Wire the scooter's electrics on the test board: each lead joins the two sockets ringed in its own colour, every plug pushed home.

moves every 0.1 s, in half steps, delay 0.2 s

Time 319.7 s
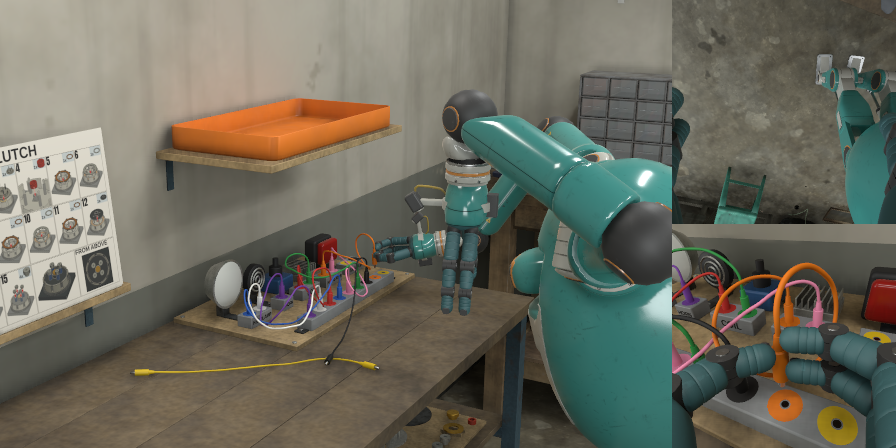C516 R522664785402517510510500599004t500486631i512506631m488508632e625595776 L545609561499600500527500596126t500575645i512426647m488426647e587577505

R498516500502500502500
R500518500502500502500
R502518500502500502500
R502516502
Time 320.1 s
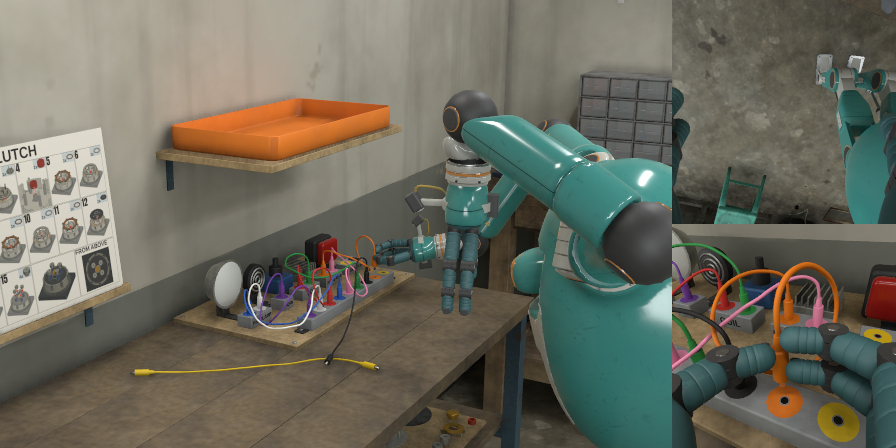C516 R522667785402516510510499599004t500486631i512506631m488508632e623597777 L545609561500600500527500596126t500575645i512426647m488426647e587577505

R500516500
R498512500
R498510500
R500508500
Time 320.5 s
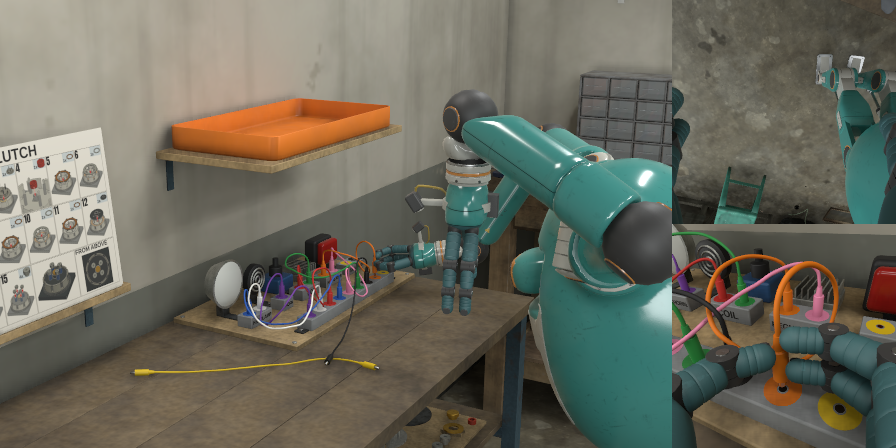C516 R522670785402515510510499599004t500486631i512506631m488508632e621599777 L545609561500600500527500596126t500575645i512426647m488426647e587577505

R500508500
R500510500
R502514500
R502520500
